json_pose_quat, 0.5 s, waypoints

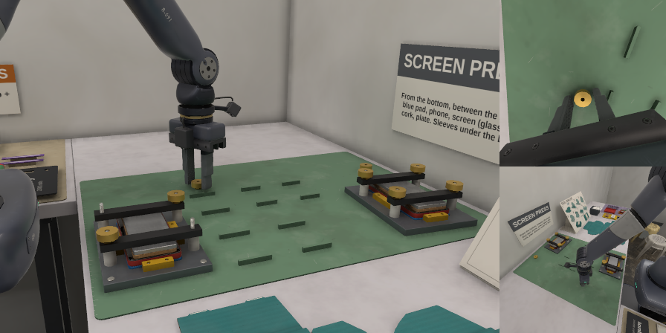R 463 178 18, 0 0 -100, 49 -87 0, 36. Base. Camera 236 -635 320, 37 88 -31, 92 -38 1
{"arm": {"position": [0.463, 0.178, 0.018], "rotation": [0.002, -0.968, -0.253, 0.001], "gripper": 0.036}, "base": [0.000, 0.000, 0.000]}

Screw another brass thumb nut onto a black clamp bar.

{"arm": {"position": [0.464, 0.178, 0.018], "gripper": 0.023}}
